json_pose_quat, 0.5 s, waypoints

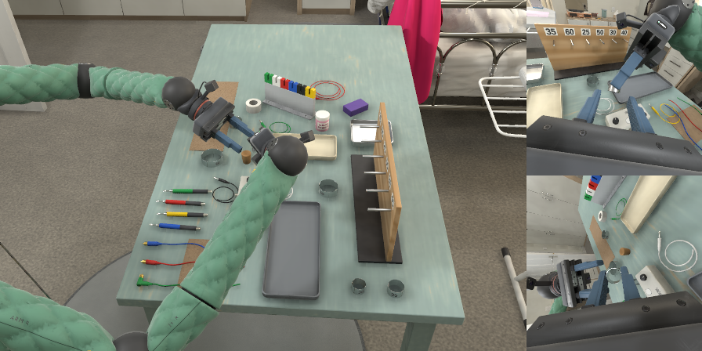R 849 7 146, -9 84 -54, 48 -43 -76, 24. L 817 45 149, 64 -67 -37, -75 -66 -10, 47. Base. Camera 638 -993 978, 16 73 -67, 97 -24 -4
{"right": {"position": [0.849, 0.007, 0.146], "rotation": [0.473, -0.843, -0.242, -0.080], "gripper": 0.024}, "left": {"position": [0.817, 0.045, 0.149], "rotation": [0.192, 0.742, -0.365, 0.528], "gripper": 0.047}, "base": [0.000, 0.000, 0.000]}

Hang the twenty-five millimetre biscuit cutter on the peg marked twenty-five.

{"right": {"position": [0.849, 0.006, 0.145], "rotation": [0.474, -0.843, -0.243, -0.081], "gripper": 0.015}, "left": {"position": [0.841, 0.019, 0.136], "rotation": [0.190, 0.743, -0.363, 0.529]}}
